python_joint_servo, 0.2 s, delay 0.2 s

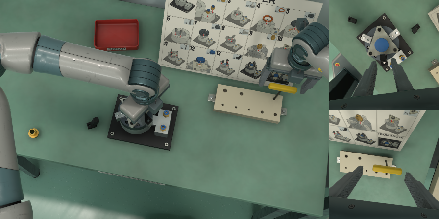R joints 96 49 -97 97 -86 87 52, 630 -317 148, 0 0 -100, -7 -100 0, 105. L joints 103 23 -102 117 97 -79 -32, 493 45 155, 0 0 -100, 83 -56 0, 36. Torso joints 679. Base. Camera 119 -40 1328, 32 3 -95, 13 -99 1
right.servo_j([1.682, 0.858, -1.694, 1.694, -1.507, 1.517, 0.901])
right.gripper.move(0.105)
left.servo_j([1.794, 0.403, -1.777, 2.047, 1.696, -1.377, -0.555])
left.gripper.move(0.036)
torso.move(0.679)
base.move(0.000, 0.000, 0.000)

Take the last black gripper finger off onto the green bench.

left.servo_j([1.739, 0.400, -1.808, 2.052, 1.622, -1.346, -0.535])
